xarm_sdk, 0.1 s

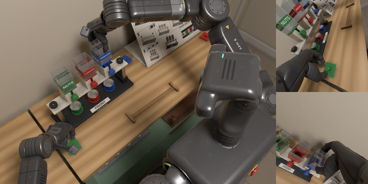R 562 36 288, -1 0 -100, 100 5 -1, 49, tips 15 14 124, 23 78 125, 7 78 126, -10 43 56, -22 42 51. L 425 313 62, 0 0 -100, -68 73 0, 28, tips 15 -25 124, 24 -68 126, 6 -69 125, -9 -40 66, -21 -39 60. Base. Camera -15 331 905, 43 -36 -83, -65 -76 -1
right.set_servo_cartesian([561.9, 36.3, 287.8, -179.6, -0.1, 92.6])
right.set_gripper_position(431)
right.move_thumb(14.9, 14.3, 124.2)
right.move_index(23.4, 77.9, 125.2)
right.move_middle(6.6, 78.0, 125.6)
right.move_ring(-10.0, 43.1, 55.7)
right.move_little(-21.8, 41.8, 51.2)
left.set_servo_cartesian([425.0, 313.3, 62.1, 179.9, -0.1, -137.2])
left.set_gripper_position(252)
left.move_thumb(15.2, -25.1, 124.4)
left.move_index(23.8, -68.4, 125.6)
left.move_middle(6.3, -68.8, 124.8)
left.move_ring(-9.5, -40.0, 65.9)
left.move_little(-21.1, -38.8, 59.6)
base.move(0.0, 0.0, 0.0)

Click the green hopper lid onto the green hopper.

right.set_servo_cartesian([562.1, 35.7, 282.4, -179.8, -0.3, 92.6])
right.set_gripper_position(303)
right.move_thumb(16.4, 34.6, 120.9)
right.move_index(22.5, 66.8, 123.5)
right.move_middle(6.1, 66.8, 122.4)
right.move_ring(-10.1, 43.4, 55.5)
right.move_little(-21.4, 41.8, 51.3)
left.set_servo_cartesian([425.1, 312.6, 62.6, 179.9, -0.1, -137.2])
left.set_gripper_position(248)
left.move_thumb(15.2, -25.3, 124.4)
left.move_index(23.8, -67.9, 125.7)
left.move_middle(6.2, -68.9, 124.8)
left.move_ring(-9.5, -39.9, 65.9)
left.move_little(-21.5, -38.6, 59.5)
